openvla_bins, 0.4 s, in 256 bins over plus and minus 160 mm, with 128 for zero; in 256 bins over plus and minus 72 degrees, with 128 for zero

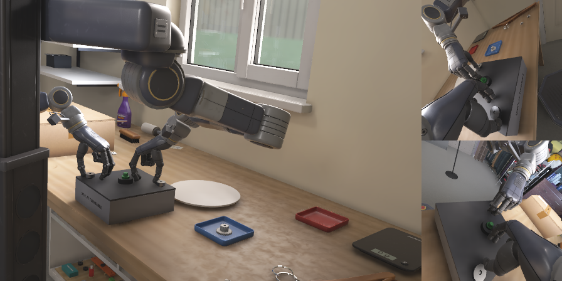R -189 110 1346, -9 97 23, -95 -15 26, 39, tips 12 21 124, 24 75 126, 6 75 125, -9 40 66, -21 39 60. L -345 97 1343, -9 97 23, -99 -11 7, 42, tips 15 -18 124, 24 -75 125, 7 -75 125, -10 -40 66, -21 -40 59. Base. Camera 523, 9 -97 -23

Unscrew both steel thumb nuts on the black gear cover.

142 133 111 128 128 128 105 129 127 128 128 128 128 128 128 128 128 128 128 128 128 128 149 132 116 128 128 128 107 128 126 128 128 128 128 128 128 128 128 128 128 128 128 128 128 128 128
